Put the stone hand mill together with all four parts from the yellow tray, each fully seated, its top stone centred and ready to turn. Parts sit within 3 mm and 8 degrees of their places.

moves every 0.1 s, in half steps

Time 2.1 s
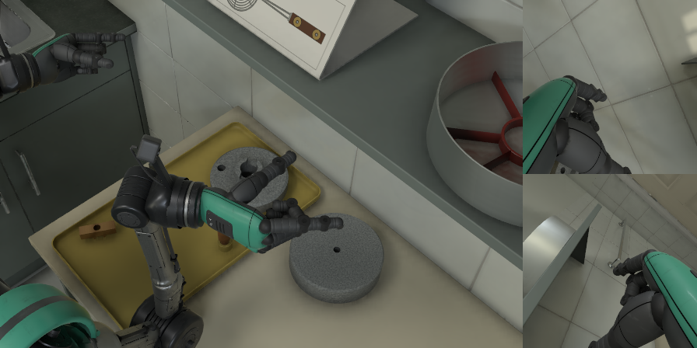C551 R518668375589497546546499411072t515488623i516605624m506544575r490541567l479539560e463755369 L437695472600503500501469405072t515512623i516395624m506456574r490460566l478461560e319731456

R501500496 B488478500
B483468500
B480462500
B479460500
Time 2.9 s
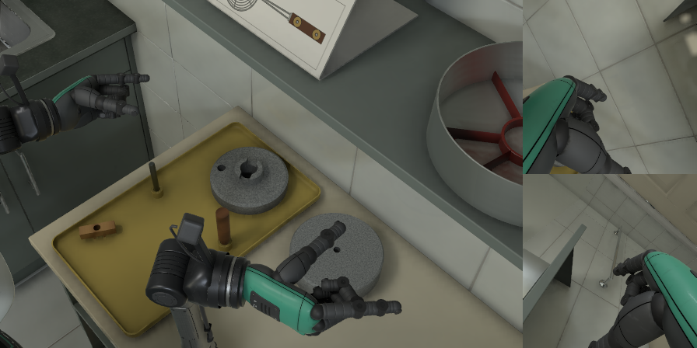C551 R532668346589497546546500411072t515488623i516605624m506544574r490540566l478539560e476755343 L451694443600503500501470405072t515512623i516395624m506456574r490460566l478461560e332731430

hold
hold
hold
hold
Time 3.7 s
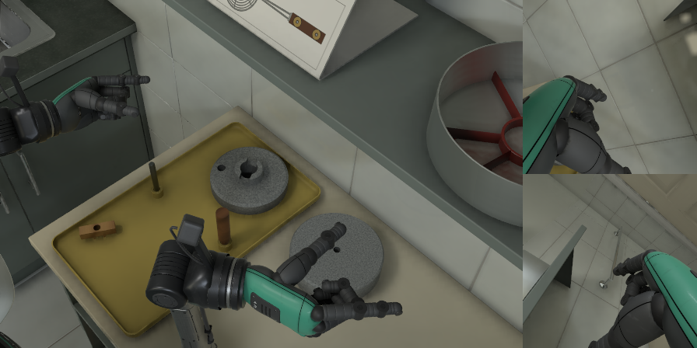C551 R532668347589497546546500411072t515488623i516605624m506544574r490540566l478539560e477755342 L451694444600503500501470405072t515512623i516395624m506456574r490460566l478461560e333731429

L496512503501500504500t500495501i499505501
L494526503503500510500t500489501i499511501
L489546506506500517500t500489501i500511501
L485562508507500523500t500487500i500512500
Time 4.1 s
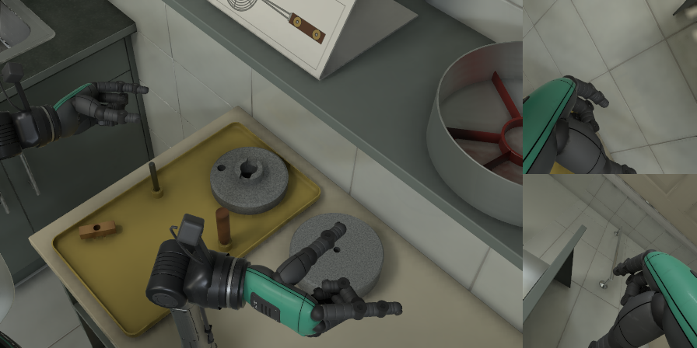C551 R532668347589497546546500411072t515488623i516605624m506544574r490540566l478539560e477755342 L449702445599512501504473404055t515501624i515406625m506456574r490460566l478461560e330731428

L482578513508500529500t500488500i500513500
L480588513510502533500t500487500i500513500e462486489
L480592513511502535500t500486500i500513500e466484490
L480592513511500535500t500488500i500512500e475490491
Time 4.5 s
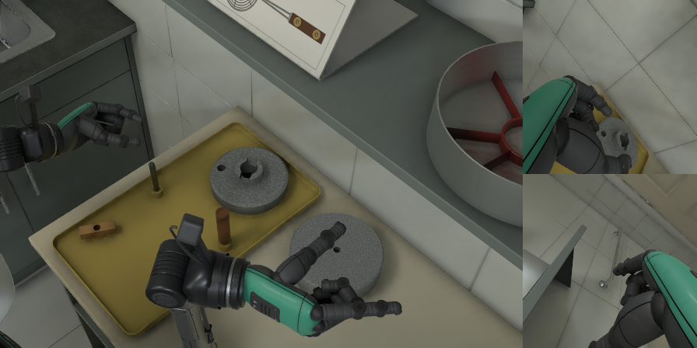C551 R532668347589497546546500411072t515488623i516605624m506544574r490540566l478539560e477755342 L445721448594534501508481402032t515486624i515422625m506456574r490460566l478461560e323728426

L480590513511500535500t500490500i500510500
L480592513511500535500t500492500i500505500
L480592513510500533500t500498500i500503500
L482590513510500533500t500498500
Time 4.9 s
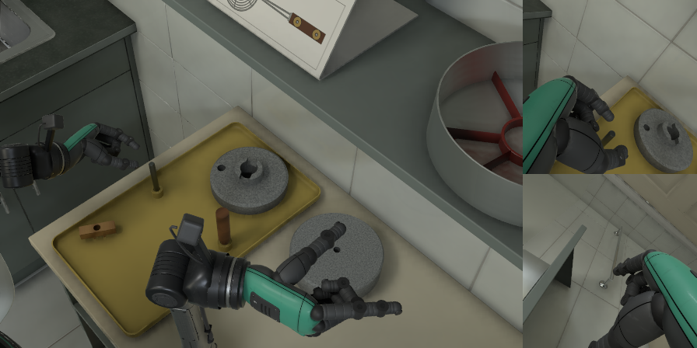C551 R532668347589497546546500411072t515488623i516605624m506544574r490540566l478539560e477755342 L440741451583556505511491401020t515478624i515429625m506456574r490460566l478461560e320729424

L483582512510500531500t500495499i500508499m500500499l501500499
L485574510508500527500t500499500i500501500m501500500l501500500
L489556506505500522500t500493499i500506499m500500499l500500499e504504499
L492538503504500516500t500501500i500497500m500500501l500501500
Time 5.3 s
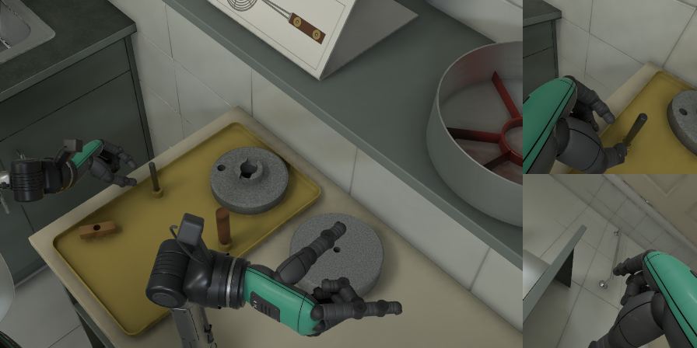C551 R532668347589497546546500411072t515488623i516605624m506544574r490540566l478539560e477755342 L437755452573568507512498401016t515475624i515432625m507457574r490460566l479461560e320731423

L496516503l500501500
Li500497501l501500500
L500500500
hold
L502500500
L510502503
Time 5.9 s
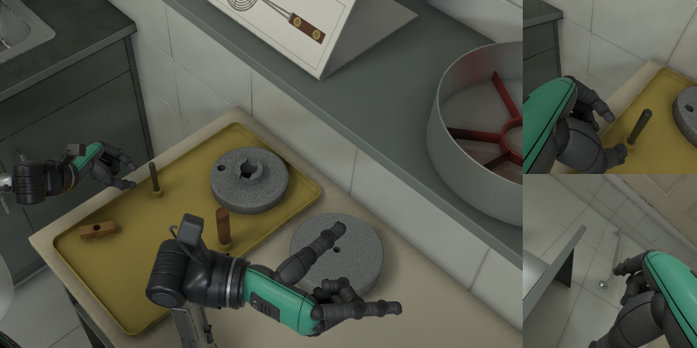C551 R532668347589497546546500411072t515488623i516605624m506544574r490540566l478539560e477755341 L436757453570571508512500401017t515476624i515430626m506457574r490460566l479461559e321731423

L521508505
L533512508
L540514509
L535510507
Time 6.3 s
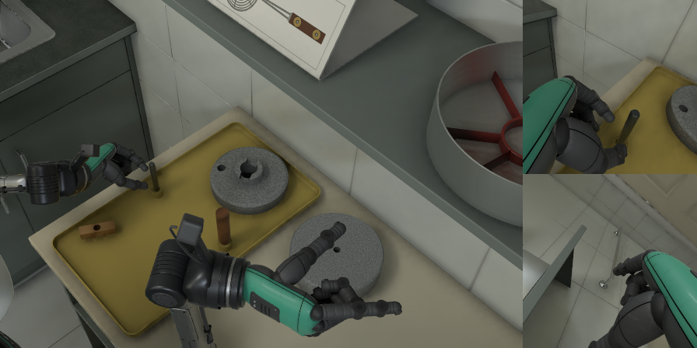C551 R532668347589497546546500411072t515488623i516605624m506544574r490540566l478539560e477755341 L443760454570571508512499401017t515476624i515430626m506457574r490460566l479461559e327736424

L527508504
L516504500
hold
L500498500
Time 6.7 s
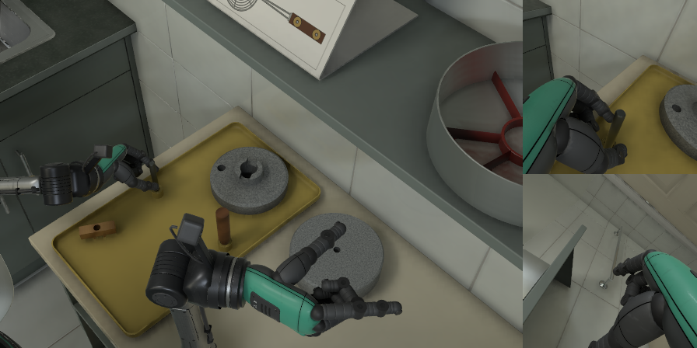C551 R532668347589497546546500411072t515488623i516605624m506544574r490540566l478539560e477755341 L446761455570571508512500401017t515476624i515430626m506457574r490460566l479461559e331738424

hold
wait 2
Lt500496501i500506500
hold
Lt500496500i500506499
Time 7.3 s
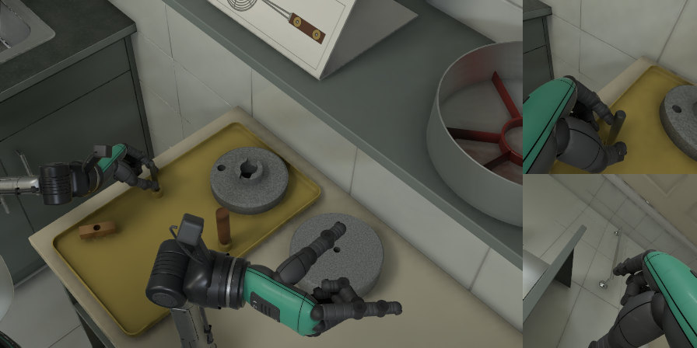C551 R532668347589497546546500411072t515488623i516605624m506544574r490540566l478539560e477755341 L446761455570571508512500401012t515473625i516435626m506457574r490460566l479461559e331738424

Lt500494500i500506500
Li500505500
Lt500496500i500504500
Lt500495500i501506500
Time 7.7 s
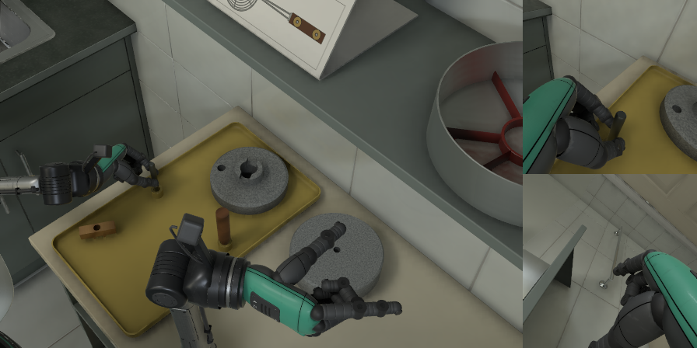C551 R532668347589497546546500411072t515488623i516605624m506544574r490540566l478539560e477755341 L446761455570571508512500401004t515468625i516440626m506457574r490460566l479461559e331738424

Lt500495500i501506500
Lt500495500i501506500
Lt500496498i500505498
Lt501490496i502510496m500500497r500499498l500500498
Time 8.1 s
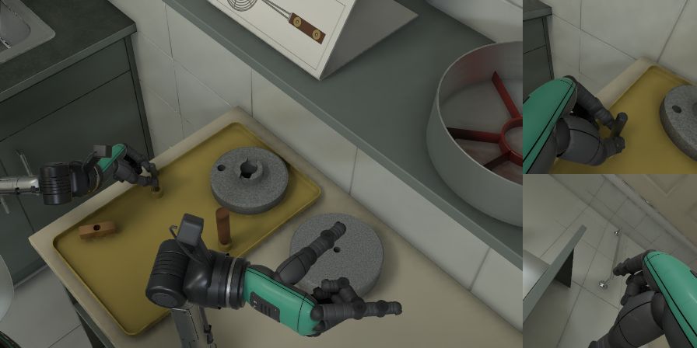C551 R532668347589497546546500411072t515488623i516605624m506544574r490540566l478539560e477755341 L446761455570571508512500401001t515466625i516443626m506457574r490460566l479461559e331738424

Lt501484494i502515493r500500497
Lt502483494i503515494m500500497l501500497
Lm500500497r500500497
L500490500m500500497r500500497l501500497
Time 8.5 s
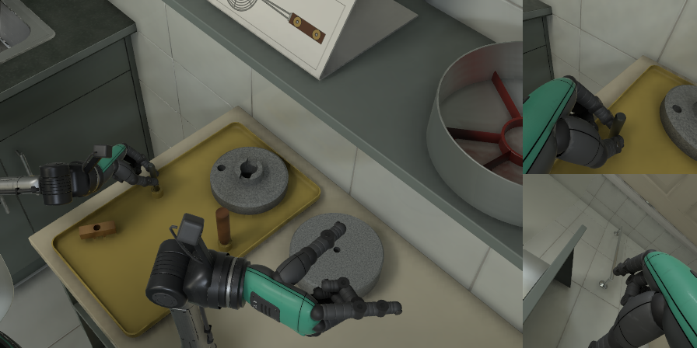C551 R532668347589497546546500411072t515488623i516605624m506544574r490540566l478539560e477755341 L446761455570571508512500401000t515465624i517444625m506456570r490460562l479461556e331738424

L500476500i502515494m500500497
L504458497m500500497r500500497l500500498
L511444494m500500497l500500498e521486517
L532446486500506500500e537490519
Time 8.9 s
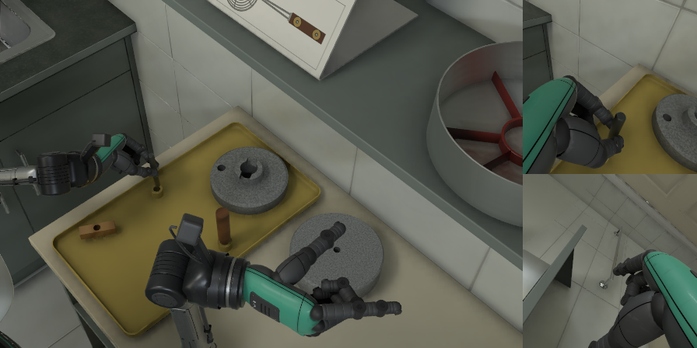C551 R532668347589497546546500411072t515488623i516605624m506544574r490540566l478539560e477755342 L448752454570571508512500401000t515465624i517444625m506456567r490460559l479461553e333736426

L559464474500514500500m500500497r500499498l500499498e554502515
L580478465500520500500e568510511
L590488462500522500500e576510510
L593488459500524500500m500499498r499499499l500499499e580508507
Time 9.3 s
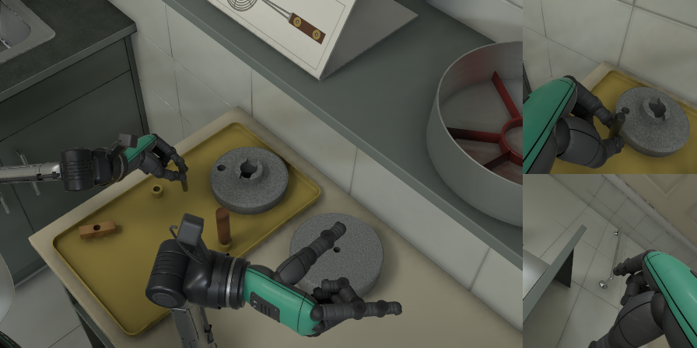C551 R532668347589497546546500411072t515488623i516605624m506544574r490540566l478539560e477755342 L465748447571571498497499400000t515465624i517444625m506456564r490459558l479460552e346737429

L593486459502524500500e581504503
L593486459502522500500e581498499
L593488459500522500500t503484495r500499499l500499499e580494495
L595486459500522498500e580492493
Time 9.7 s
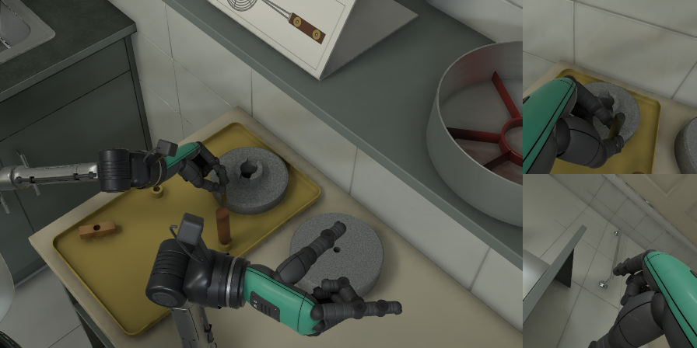C551 R532668347589497546546500411072t515488623i516605624m506544574r490540566l478539560e477755342 L485745438569571486481499402000t515465624i517444625m506455563r490458557l478459551e364737429

L595488459500522498500e579488489
L595488459500522498500e579486485
L595486459500522498500e578480481
L593488459500522500500e580478479
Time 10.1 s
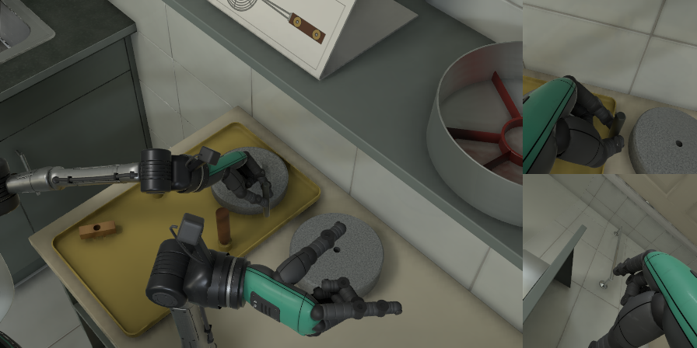C551 R532668347589497546546500411072t515488623i516605624m506544574r490540566l478539560e477755342 L505743429566571475465499406000t516465624i517444625m506455563r490458556l478458551e380734426

L594486461502522500500e579474473
L586488464502520498500e573474470
L574492468500516498500e561476472
L555502474500512498500
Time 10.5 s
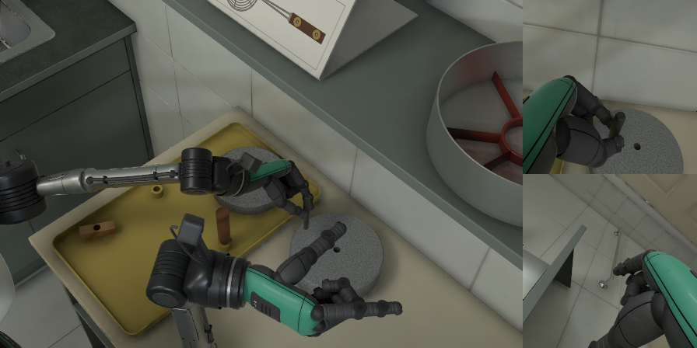C551 R532668347589497546546500411072t515488623i516605624m506544574r490540566l478539560e477755342 L522742421562571466452500412000t516465624i517444625m506455563r490458556l478458551e396728420

L536512483
L521514491
hold
hold
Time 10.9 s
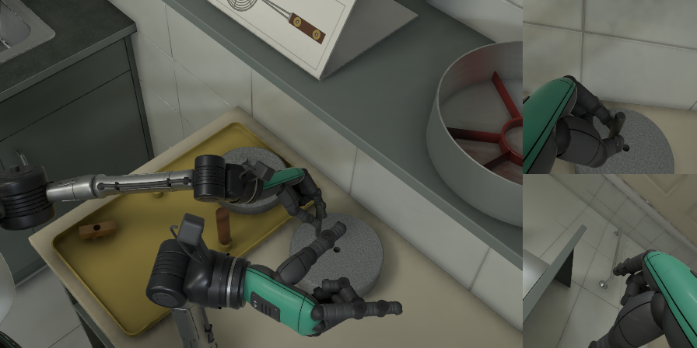C551 R532668347589497546546500411072t515488623i516605624m506544574r490540566l478539560e477755342 L526744419562571465451500413000t516465624i517444625m506455563r490458556l478458551e400728417

hold
hold
L511500494498500502500e512482496
L527502490e525468493
L538504485499500504500e538458483
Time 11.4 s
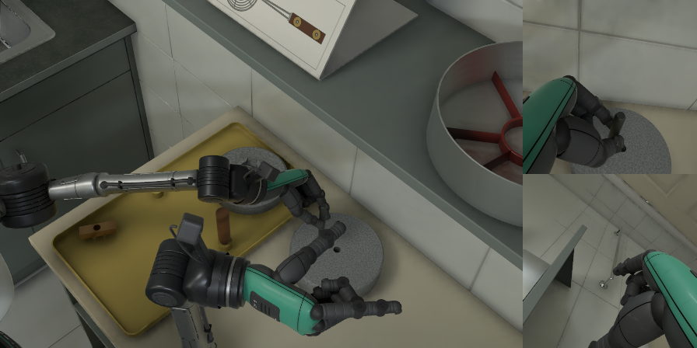C551 R532668347589497546546500411072t515488623i516605624m506544574r490540566l478539560e477755342 L528744418561571465451499413000t516465624i517444625m506455563r490458556l478458551e402725416

L542512482497500504500e543462474
L533514488e531474478
L515522494e515490488
L502516500
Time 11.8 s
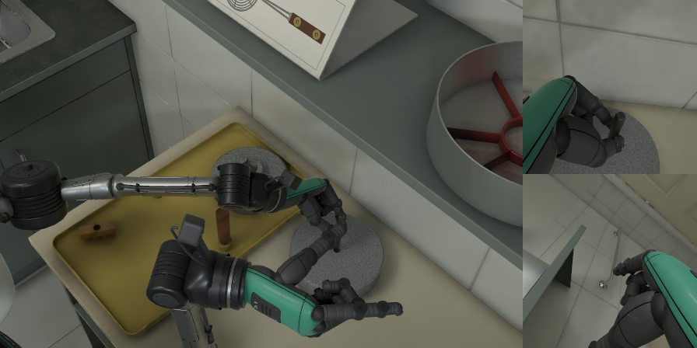C551 R532668346589497546546500411072t515488623i516605624m506544574r490540566l478539560e477755342 L535748415560572464451497413000t516465624i517444625m506455563r490458556l478458551e409719412

hold
L498500500500498502500
hold
hold
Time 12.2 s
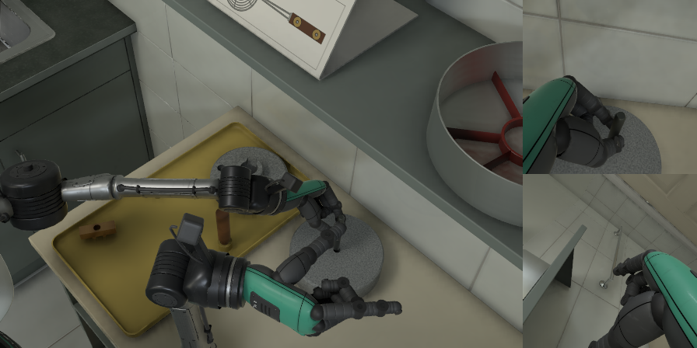C551 R532668347589497546546500411072t515488623i516605624m506544574r490540566l478539560e477755342 L535748415560572464452496413000t516465624i517444625m506455563r490458556l478458551e409719412

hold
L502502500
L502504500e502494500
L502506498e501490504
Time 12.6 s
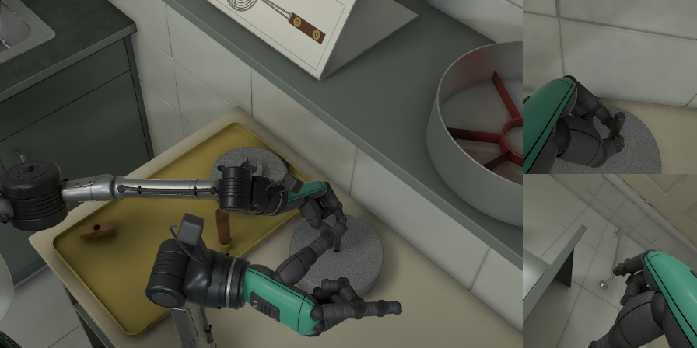C551 R532668347589497546546500411072t515488623i516605624m506544574r490540566l478539560e477755342 L535749415560572464452496412000t516465624i517444625m506455563r490458556l478458551e409719411

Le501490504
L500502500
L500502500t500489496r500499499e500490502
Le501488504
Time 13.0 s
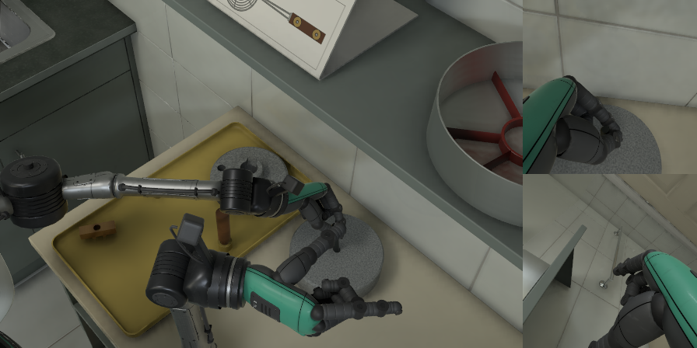C551 R532668347589497546546500411072t515488623i516605624m506544574r490540566l478539560e477755342 L535750415560572464452496412000t517458623i517450623m506455563r490458556l478458551e409717412

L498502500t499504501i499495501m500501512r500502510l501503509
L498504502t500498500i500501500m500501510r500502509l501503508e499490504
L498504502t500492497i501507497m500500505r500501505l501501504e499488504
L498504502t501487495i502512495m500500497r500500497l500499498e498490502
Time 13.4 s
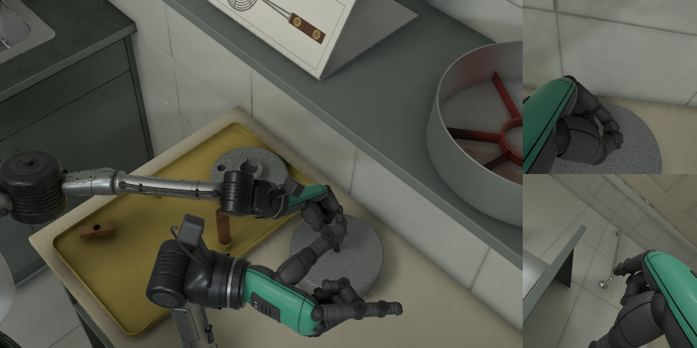C551 R532668347589497546546500411072t515488623i516605624m506544574r490540566l478539560e477755342 L536751415560572464452496412000t516461624i517447624m506456572r490460564l479461558e409715413

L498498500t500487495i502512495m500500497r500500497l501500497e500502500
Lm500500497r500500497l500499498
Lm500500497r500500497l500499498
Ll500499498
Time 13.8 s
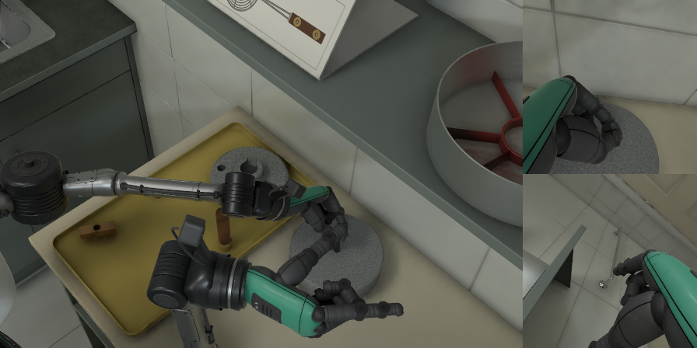C551 R532668346589497546546500411072t515488623i516605624m506544574r490540566l478539560e477755342 L536750414560572464452496413000t517457622i518449624m506456567r490459560l479460554e410715412

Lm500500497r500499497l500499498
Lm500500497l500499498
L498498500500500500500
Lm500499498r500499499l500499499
